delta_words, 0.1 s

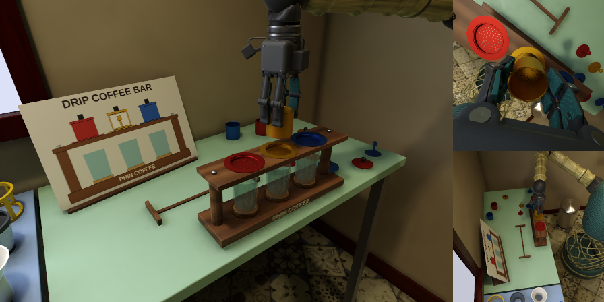R 107 194 557, 0 100 0, 62 0 78, 55. Camera 433, -2 45 89, 100 3 0

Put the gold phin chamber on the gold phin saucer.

R right 3 down 16 near 5 tipaway 0 close 5
